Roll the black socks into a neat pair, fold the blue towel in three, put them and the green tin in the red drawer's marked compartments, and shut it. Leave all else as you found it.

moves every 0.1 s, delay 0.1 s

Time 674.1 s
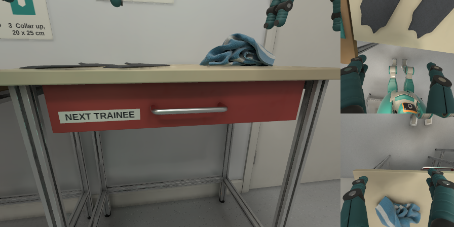C517 R564485335501600500403501477126t500425646i512574647m488574647e619442289 L460477320500600501598500522126t500575645i512426647m488426647e398432280 E487517

hold
R500498500 L500498500
R500493500e500497501 L500493499e500502503
R500486499e500492501 L501485499e500501505
R500480499e500487501 L500480500e501496504
R500475500501500500500e499485502 L500476500e503491503
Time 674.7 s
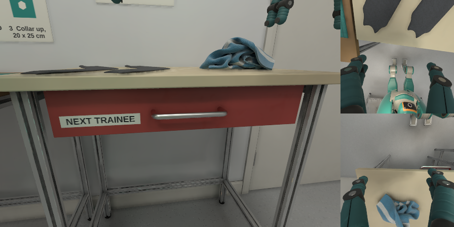C517 R564484335501600500403501477126t500425646i512574647m488574647e619443289 L461476319500600501598500522126t500575645i512426647m488426647e398435281 E487517

R500474500e499484502 L500474500501500500500e503488502
R500476500e499483501 L500476500e503485501
R500477500e499482501 L500477500e503484500
R500477500e499482501 L500478500e503483500
R500477500e499482501 L500477500e503483500
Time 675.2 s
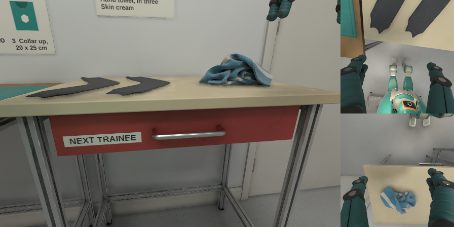C517 R564482334501600501403501478126t500425646i512574647m488574647e619447289 L461474319500600502597499522126t500575645i512426647m488426647e400441281 E487517

R500478500e499481500 L500478500e503482499
R500480500e499482500 L500480500e503483499
R500481500e499483500 L500481500e503484499
R500482500e499484500 L500481500e503484499
R500482500e499485500 L500482500e503485499
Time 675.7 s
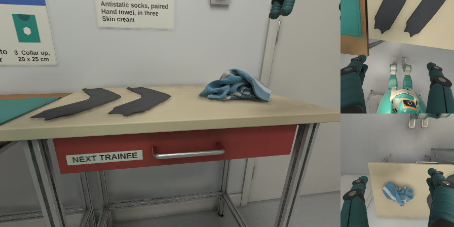C517 R564481333501600501403501477126t500425646i512574647m488574647e618448288 L461474318500600502598500522126t500575645i512426647m488426647e402442280 E487517

R500483500e499487501 L500484500e503486499
R500484500e499488501 L500485500e503487499
R500488501e499489501 L500488500499500500500e502489499
R500494501499500500500e500492501 L500494501e502493500
R500500501e501498500 L500500501e502500500
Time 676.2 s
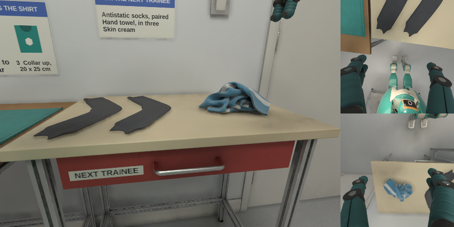C517 R564483332501600501403501477126t500425646i512574647m488574647e618451287 L461476317500600501597500522126t500575645i512426647m488426647e403445278 E487517

hold
hold
hold
hold
B502499500
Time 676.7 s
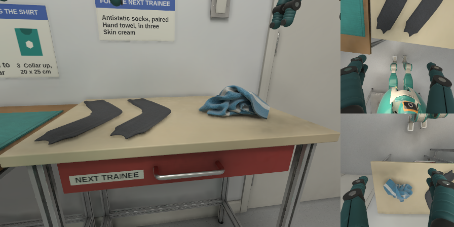C517 R564485332501600500403501477126t500425646i512574647m488574647e618452287 L461478317500600501598500522126t500575645i512426647m488426647e403447278 E487517

B510496498
B522492496
B535487494
B546483492
B553480490
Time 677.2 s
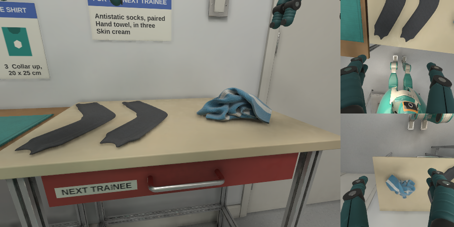C517 R564485332501600500403501477126t500425646i512574647m488574647e618452285 L461478316500600501598500522126t500575645i512426647m488426647e403447275 E487517

B557478490
B558478490
B557478490
B554480490
B547482491
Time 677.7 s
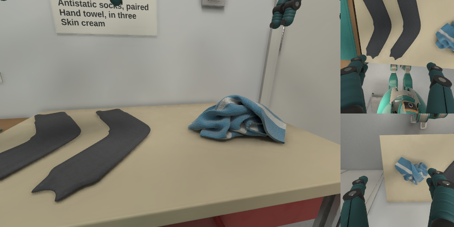C517 R564485332501600500403501477126t500425646i512574647m488574647e617452284 L461478317500600501598500522126t500575645i512426647m488426647e403447274 E487517

B538486493
B527490495
B515494497
R499498497
hold
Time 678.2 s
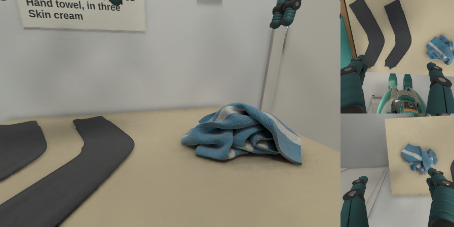C517 R564486332501600500403501477126t500425646i512574647m488574647e618452286 L461478317500600500598500522126t500575645i512426647m488426647e403447277 E487517

hold
hold
hold
hold
hold
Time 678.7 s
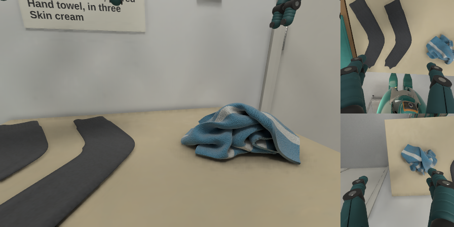C517 R564485332501600500403501477126t500425646i512574647m488574647e618452287 L461478317500600501598500522126t500575645i512426647m488426647e403447277 E487517

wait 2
E501500
E517504
E545511
E579519
E603525
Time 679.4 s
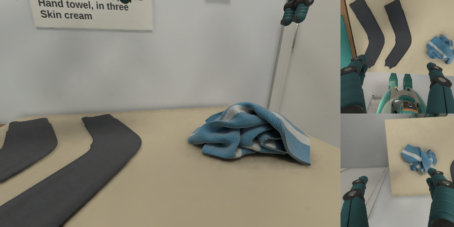C518 R571485328501600500401501484126t500425646i512574647m488574647e622451279 L467477319500600501599500516126t500575645i512426647m488426647e407447284 E491518

E608526
E593522
E561514
hold
hold
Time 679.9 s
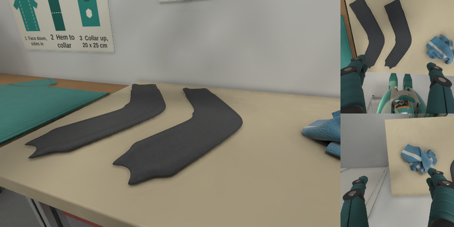C525 R611482281501600499406501533126t500425646i512574647m488574647e632449214 L515475323500600501594500466126t500575645i512426647m488426647e446444321 E519525

hold
hold
hold
hold
Rt500503500i500497500m500497500 L501505506500492500500t500497500i500503500m500503500e497494499
Rt500512500i500489500m500489500e500499499 L502509513500484500500t500488500i500512500m500512500e495487496
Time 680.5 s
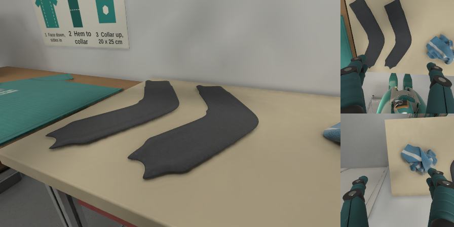C525 R613482276501600499407501537126t500425646i512574647m488574647e631448209 L519474322500600501593500463126t500575645i512426647m488426647e450444323 E522526

Ri500488500m500488500 L502510516500481500500t500488500i500512500m500512500e496486496
Rt500510499i500489499m500489499 L501510515500481500500t500490500i500511500m500511500
Rt500507499i500490499m500490499 L502508515500481500500t500493500i500511500m500511500
Rt500506500i500489500m500489500 L502511515500481500500t500494500i500511500m500511500
Rt500506500i500488500m500488500 L502511515500481500500t500494500i500511500m500511500
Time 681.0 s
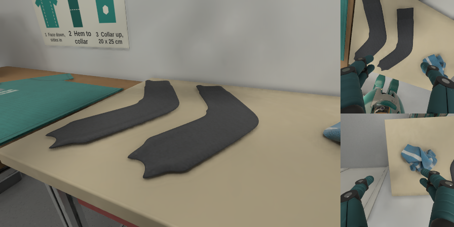C525 R613482276501600500407501537099t500440645i512557646m488557646e631448209 L520480331500600500600500498100t500560646i512443647m488443647e448440322 E522526

Rt500506500i500487500m500487500 L502511515500481500500t500494500i500511500m500511500
Rt500507500i500488500m500488500 L502511515501481500500t500493500i500511500m500511500
Rt500508500i500488500m500488500 L502511515501481500500t500492500i500511500m500511500
Rt500509500i500488500m500488500 L502511514500481500500t500491500i500512500m500512500
Rt500509500i500488500m500488500 L502511514500482500500t500491500i500512500m500512500
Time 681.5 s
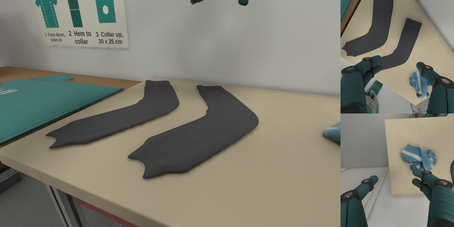C525 R613482276501600499407501537072t500450646i512539647m488539647e631448209 L522486339500600500594500534074t500550646i512459647m488459647e450442323 E522526

Rt500509500i500488500m500488500 L502512514500482500500t500491500i500512500m500512500
Rt500509500i500488500m500488500 L502513514500481500500t500492500i500512500m500512500
Rt500512500i500490500m500490500 L502514514500481500500t500489500i500512500m500512500
Rt500512500i500495500m500495500 L502516515501481500500t500488500i500506500m500506500
Rt500512500i500496500m500496500 L502518516501481500500t500488500i500505500m500505500
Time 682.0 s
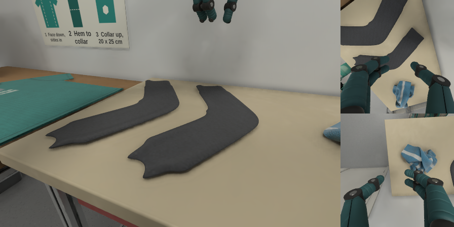C525 R613482276501600499407501537041t500465646i512523647m488523647e631448209 L523493346500600499577500564043t500536646i512477647m488477647e453446324 E522526

Rt500512500 L501519516500481500500t500487499
Rt500506498i500493498m500493498 L502520516500482500500t500493498i500507498m500507498
Rt500503500i500499500m500499500 L502520515501482500500t500496500i500501500m500501500
Rt500505499i500497499m500497499 L502520515501481500500t500494499i500504499m500504499
Rt500514496i500492497m500492497 L502520515500481500500t500487496i500508497m500508497
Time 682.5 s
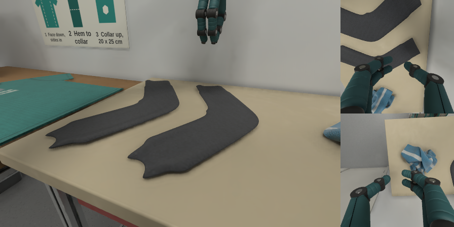C525 R613482276501600499407501537024t500477645i512518646m488518646e631448208 L524503355500600500549500587024t500523645i512482646m488482646e456451324 E522526

Rt500501500i500500501m500500501 L502520515500481500500t500499500i500498500m500498500
Rt500498501i500504501m500504501 L502520515501481500500
L501520515501481500500
L502520514501481500500
L502520515500482500500
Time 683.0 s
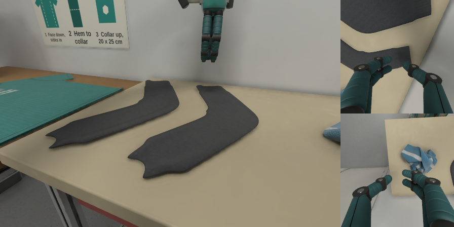C525 R613482276501600499407501537022t500480645i512519646m488519646e631448209 L525514363500600500515500599023t500521645i512481646m488481646e461457324 E522526

L502519514500483500500
L501512508501489500500
L500503503501496500500
L500499500
hold
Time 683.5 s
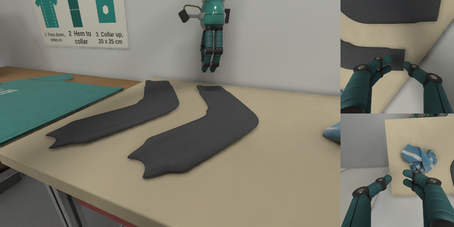C525 R613482276501600499407501537024t500479645i512520646m488520646e631448209 L526521368500600500495500600024t500521645i512480646m488480646e466461323 E522526

hold
hold
hold
R497501501500499501500
R493502502501497503500
R489503504502494505500
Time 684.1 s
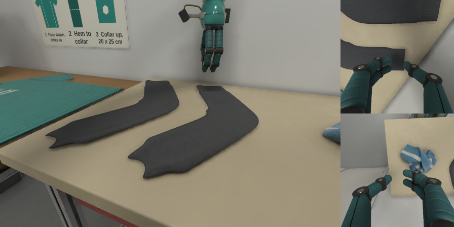C525 R612482276499600500407500536024t500479645i512520646m488520646e631448209 L526521368500600500495500600024t500521645i512480646m488480646e466461323 E522526

R485504506503492506500
R479505507504490508500
R473505508505488511500
R468504509506486513500e500501502
R464503509507485514500
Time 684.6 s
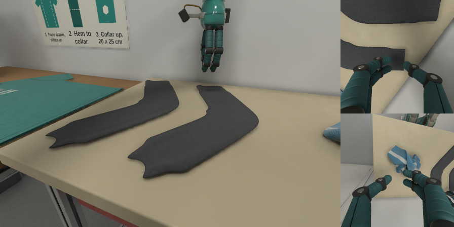C525 R600485280484599505403483518024t500479645i512520646m488520646e631450209 L526521368500600500495500600024t500521645i512480646m488480646e466461323 E522526

R460501508508484516500
R456499508510484519500e501506500
R453495508511484521500e501505500
R451491507512485522500e501505501
R450487506514486523500e501506500
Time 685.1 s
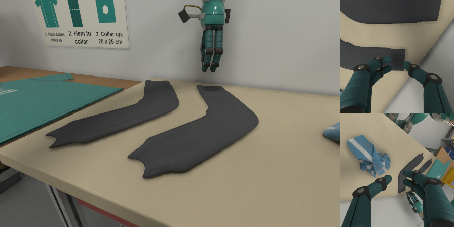C525 R579484284454588511412455488024t500479645i512520646m488520646e632452211 L526521368500600500495500600024t500521645i512480646m488480646e466461323 E522526

R449483505515487525500e501507501
R451479506515490526500e501508502
R455472507516494527500e501507501
R460470508516497527500e501508501
R467468511516501527500e501509501
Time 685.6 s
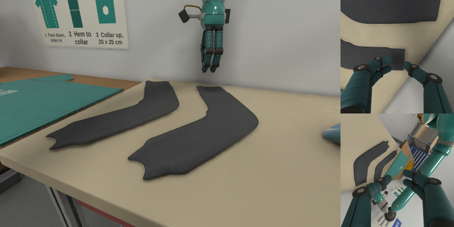C525 R549472288415549518448428454024t500479645i512520646m488520646e632456212 L526521368500600500495500600024t500521645i512480646m488480646e466461323 E522526

R474468514515505526500e501510501
R481471517513510524500e501511500
R489475521511514521500e501510500
R497482524508517518500e500511502
R503492527504520515500e501512501
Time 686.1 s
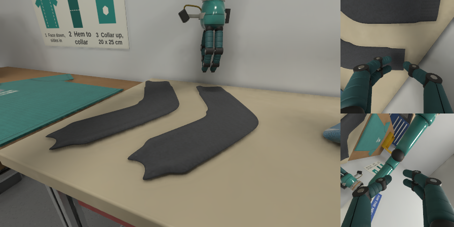C525 R538455298408504540471425441024t500479645i512520646m488520646e632461213 L526521368500600500495500600024t500521645i512480646m488480646e466461323 E522526

R509501528500522511500e501511500
R514512528495523507500e501512500
R517519527491524504500e500511502
R520523528486523503500e499509506
R522524527481522503500e499506508
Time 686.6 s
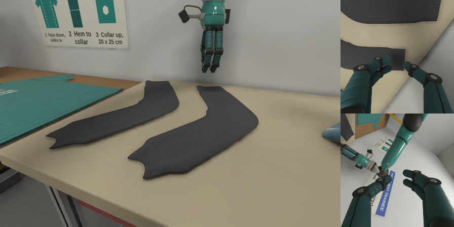C525 R543458312430494571463418457024t500479645i512520646m488520646e633466214 L526521368500600500495500600024t500521645i512480646m488480646e466461323 E522526

R523524525478521504500e497504513
R523523522476520505500e497501515
R521523518474519506500e496499518
R518523511473517505500e495498519
R514525502473515504500e495495517
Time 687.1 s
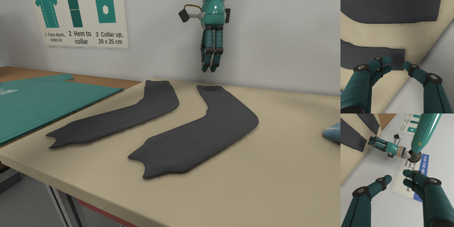C525 R557473326462528588464408514024t500479645i512520646m488520646e631468221 L526521368500600500495500600024t500521645i512480646m488480646e466461323 E522526

R510525494473513503500e495494516
R506524488473511501500e494495518
R503523483473509500500e494496518
R502520478474507498500e494494516
R501516474475504497500e494492514
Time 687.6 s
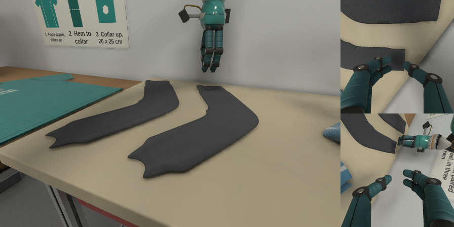C525 R562487320479568570475426563024t500479645i512520646m488520646e629466229 L526521368500600500495500600024t500521645i512480646m488480646e466461323 E522526

R500513471475503497500e494494514
R500510470477502496500e493495515
R500506469479500495500e494493512
R500503470480499495500e494494512
R501499472482499494500e494495512
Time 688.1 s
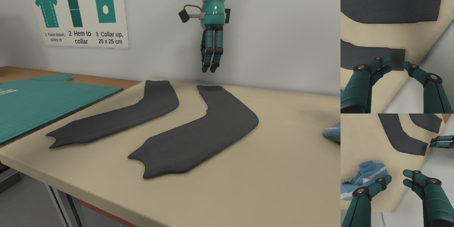C525 R562493303487592537473461588024t500479645i512520646m488520646e626463236 L526521368500600500495500600024t500521645i512480646m488480646e466461323 E522526

R502498473484498494500e494496511
R502496476486498495500
R503496479487498495500
R503495482489498496500
R502496484491498496500e496498506
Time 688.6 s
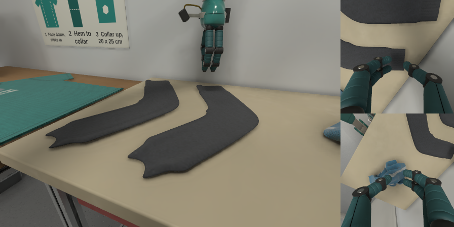C525 R564491289496599510468489594024t500479645i512520646m488520646e623459241 L526520368500600500495500600024t500521645i512480646m488480646e466461323 E522526

R502497487493498497500e497501505
R502497491495498498500
R502498495496499498500
hold
hold
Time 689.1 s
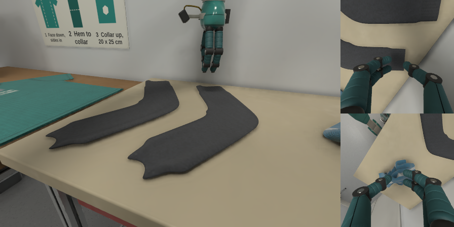C525 R565490284500600501465500594024t500479645i512520646m488520646e622459243 L526521368500600500495500600024t500521645i512480646m488480646e466461323 E522526

R484503502500508500500e494491508
R468507504500515500500e487481516
R462508506500518500500e483480520
R463508506500519501500
R464508505500519501500
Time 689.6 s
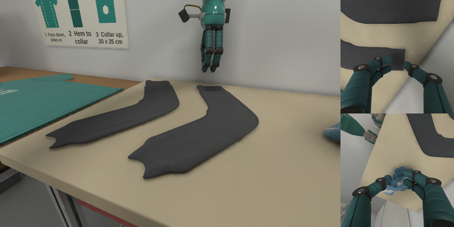C525 R552492285501600500486500599024t500479645i512520646m488520646e617452249 L526521368500600500495500600024t500521645i512480646m488480646e466461323 E522526

R463508505500518501500
R463509506500518500500
R463510506500519500500
R464512505500519500500
R464514505500518501500
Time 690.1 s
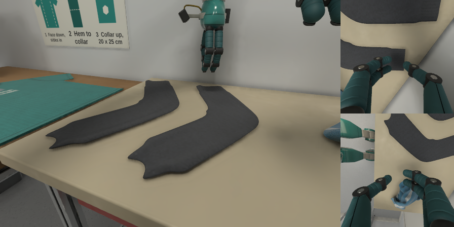C525 R532497289500600500521500598024t500479645i512520646m488520646e603452263 L526521368500600500495500600024t500521645i512480646m488480646e466461323 E522526

R463518505500518501500
R462521506500519500500
R462523506500519500500
R463523506501518501500
R464523505501518501500
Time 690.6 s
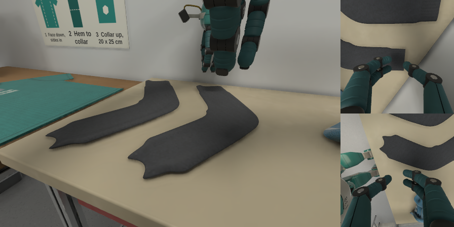C525 R512508292500600499553500585024t500479645i512520646m488520646e586455274 L526521368500600500495500600024t500521645i512480646m488480646e466461323 E522526

R464523505500518500500
R463523505500518500500
R465522505500517500500
R478514503500511500500
hold
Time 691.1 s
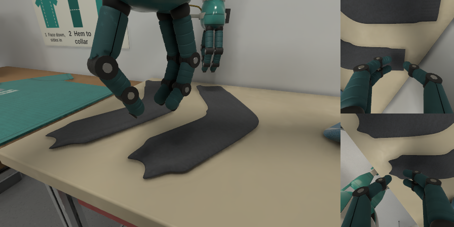C525 R495519294500600499576500565024t500479645i512520646m488520646e568461281 L526521368500600500495500600024t500521645i512480646m488480646e466461323 E522526

hold
hold
R503514503501499501500e502505500 L502514500500501500500
R505528505500498500500e506512499 L503528500
R505531505500498500500 L504533499500501500500
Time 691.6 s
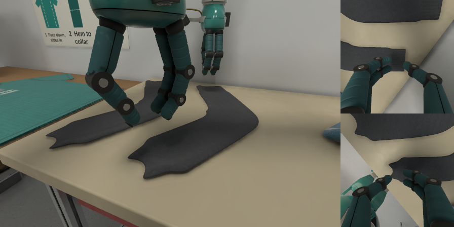C525 R494525295500600500577500563024t500479645i512520646m488520646e567462281 L526525368500600500496500600024t500521645i512480646m488480646e466462323 E522526

R503527504 L503527500500501500500
R502522502 L501523499
R501516501 L500516500
R500509500 L500509499
L500509499
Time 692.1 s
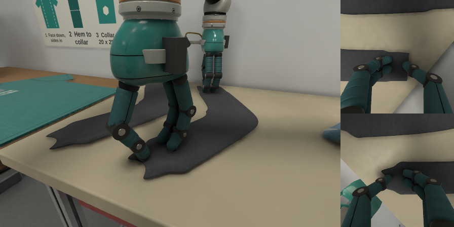C525 R495537297500600500577500564024t500479645i512520646m488520646e568470281 L527535368500600500497500600023t500521645i512480646m488480646e469469323 E522526

L500509500499501500500t500498500i500501500m500501500
R500502500i500500501m500500501 Lt500494498i500504499m500504499
Lt500491497i500507498m500507498
Lt500492498
Lt500496500i500503500m500503500
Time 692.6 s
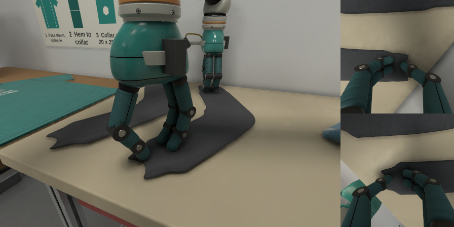C525 R495537297500600501577499564023t500479645i512520646m488520646e567470281 L528536368501600500498500600012t500514642i512485644m488485644e469469323 E522526

L499504500t500501501i500500501m500500501
L499502500t500503502i500498502m500498502
Lt500504502
Ri500501501 Lt500504502i500497502m500497502
Rm500501501 Lt500504502
Lt500504502
Rt500504500i500495500m500495500 Lt500502501i500499501m500499501
Lt500497500i500502500m500502500
Rt500504500i500495500m500495500 Lt500493498i500506499m500505499
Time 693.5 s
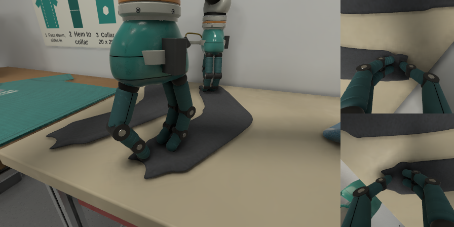C525 R495537297500600501577499564022t500480645i512519647m488519647e567470281 L528535368501600500498500600011t500514643i512486645m488486645e469469323 E522526

Rt500504500i500495500m500495500 Lt500493497i500506498m500506498
Rt500504500i500496500 Lt500494498i500506499m500506499
Rt500504500i500496500m500496500 Lt500496499i500504499
Rt500504500i500496500m500496500 Lm500503500
Rt500504500i500496500m500496500 Lt500497499i500503499m500503499
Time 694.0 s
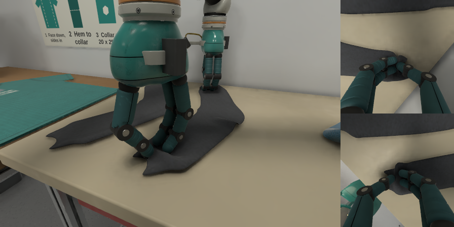C525 R495537297500600501577500564008t500487645i512511646m488512646e567470281 L528536368500600500498500600000t500507641i512492644m488492644e468469323 E522526

Rt500504501i500496501m500496501 Lt500496499i500504499m500503499
Rt500504501i500496501m500496501
Rt500504500i500496500m500496500
Rt500506500i500495500m500495500 Lm500504499
Rt500506500i500495500m500495500
Rt500501500i500494500m500495500
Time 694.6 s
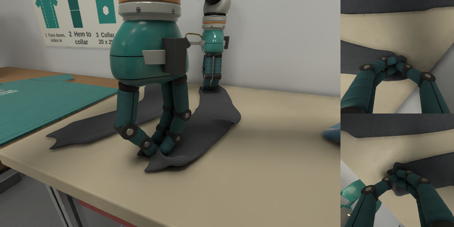C525 R495536297500600501577500564000t500492646i512506647m488507647e567470281 L528536368500600500498500600000t500506642i512492644m488492644e469469323 E522526

Rt500501499i500499499m500493499 Lt500496499i500505499
Rt500508497i500494498m500495498
Rt500513494i500492496m500492496 Lm500504499
Rt500517493i500488495m500490495 Lt500495498m500505499
hold
Rt500516493 Li500505498
hold
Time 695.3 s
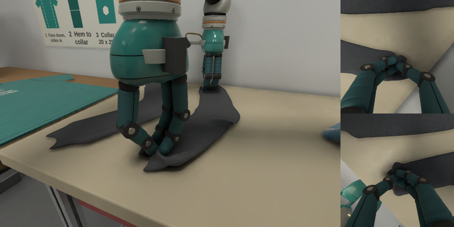C525 R495536297500600501577500564000t500493647i512505648m488506647e568470281 L528535368500600500498500600000t500506642i512492645m488493645e469469323 E522526

hold
R494482505 L491482500
R486463510 L480462501500499500500
R476458513 L468456505500497500500i500506498
R469467512 L459467506500496500500m500505498
R464479513 L453479509500494500500
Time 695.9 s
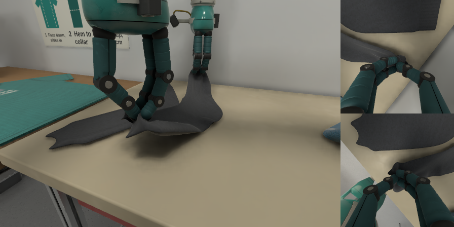C525 R487523301500600500577500564000t500494647i512505648m488506647e562464282 L517522369500600500495500600000t500506642i512493645m488493645e459462325 E522526

R460491513e456493500 L450490511499493500500t500494498
R459507512e455501498 L452507514499495500500e466498500
R460521511e456510495 L458521516
R467528508500501501500e462515494 L468528515
R475529506 L476529512m500506498
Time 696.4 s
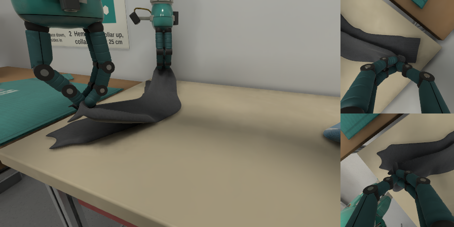C525 R468523307500600500577500564000t500494647i512505648m488506647e538462281 L495521375501600500487500599000t500506643i512492645m488493645e438459326 E522526

R483525504 L484524510500500501500i500507498
R487521501 L489521507
R493511500 L495511504
R498504500 Lt500493497
hold
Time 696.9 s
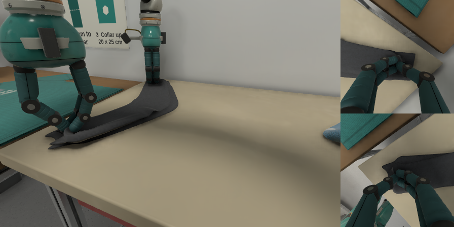C525 R459534309500600500577500564000t500494647i512505648m488506647e527469278 L487533380500600499487501599000t500506643i512493646m488493645e436465326 E522526

hold
Rt500515493
Rt500507495i500495496m500496497 L500501500t500500499i500501499m500500499
Rt500492498i500509499m500509499 Lt500512502i500490501m500489501
Rt500483499i500518499m500517499 Lt500520502i500482501m500482501
Rt500481500i500519500m500519500 Lt500520502i500482501m500482501
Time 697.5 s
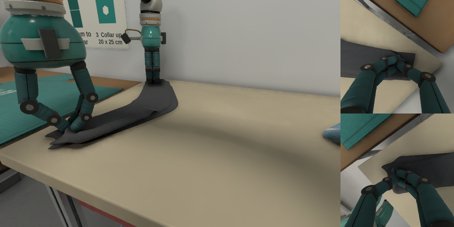C525 R459534309499600500577500564000t500493646i512506647m488507647e527469279 L487533380500600500487500599000t500508643i512491646m488492645e436465326 E522526

Rm500513500 Lt500512501i500488500
Rt500494500i500506500m500506500
Rt500499500
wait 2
R500499500 L500497500
R499493500501500498500 L500482500
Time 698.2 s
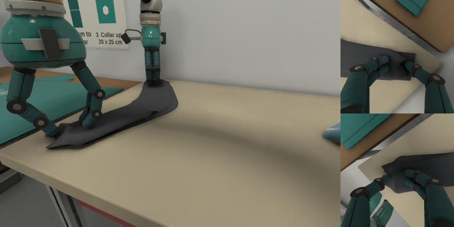C525 R459534309499600500577500564032t500475646i512524647m488524646e527469279 L487533380500600500487500599036t500527646i512474646m488474646e436465326 E522526

R498486498503500496500 L499466500
R492480489503500497500 L491462498501503499500
R488478481502500498500 L482466496502507497500
R490486485 L476473495503511496500
R496496495 L472479494505514495500
